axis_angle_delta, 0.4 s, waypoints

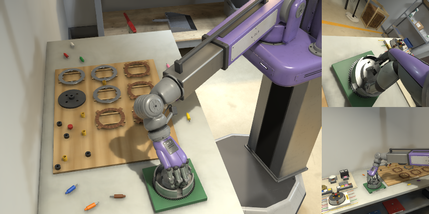R 619 330 919, 5 0 -100, -28 96 -2, 69, tips 15 5 123, 21 89 123, 4 90 123, -13 82 119, -28 83 106. Base. Camera 977 974 1847, -32 -67 -67, -90 43 0

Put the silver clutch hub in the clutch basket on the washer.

position: 0.0 0.0 -0.4; rotation: 0.15 0.80 0.58 0.8; gripper: 5.5; thumb: 0.1 3.8 -0.9; index: -0.1 -2.6 -0.1; middle: 0.0 -1.3 -0.1; ring: 0.1 -0.5 0.0
base: -0.1 0.1 0.0
